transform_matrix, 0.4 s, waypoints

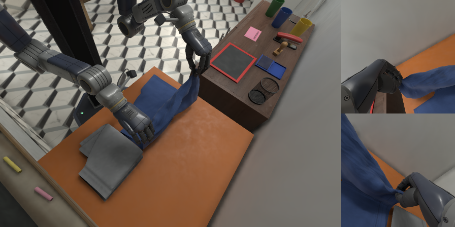R 520 19 99, 33 9 -94, 90 25 35, 0, tips 12 46 121, 17 61 125, 3 61 125, -13 54 122, -28 56 109. L 452 268 208, 29 -10 -95, -93 -26 -26, 0, tips 15 -47 121, 21 -57 126, 4 -54 124, -12 -50 122, -27 -52 109. Camera 685 -80 625, -31 36 -88, 60 79 12
right matrix: -0.265 0.904 0.334 0.520 0.964 0.249 0.092 0.019 0.000 0.346 -0.938 0.099; gripper: 0.000; thumb: 0.012 0.046 0.121; index: 0.017 0.061 0.125; middle: 0.003 0.061 0.125; ring: -0.013 0.054 0.122; little: -0.028 0.056 0.109
left matrix: 0.217 -0.931 0.294 0.452 -0.962 -0.256 -0.099 0.268 0.167 -0.261 -0.951 0.208; gripper: 0.000; thumb: 0.015 -0.047 0.121; index: 0.021 -0.057 0.126; middle: 0.004 -0.054 0.124; ring: -0.012 -0.050 0.122; little: -0.027 -0.052 0.109

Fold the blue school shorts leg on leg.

right matrix: -0.265 0.904 0.334 0.518 0.964 0.249 0.092 0.017 0.000 0.347 -0.938 0.096; thumb: 0.021 0.076 0.103; index: 0.020 0.038 0.116; middle: 0.005 0.049 0.120; ring: -0.012 0.054 0.121
left matrix: 0.218 -0.931 0.295 0.449 -0.962 -0.256 -0.098 0.269 0.166 -0.262 -0.951 0.194; thumb: 0.021 -0.077 0.103; index: 0.020 -0.034 0.114; middle: 0.005 -0.046 0.120
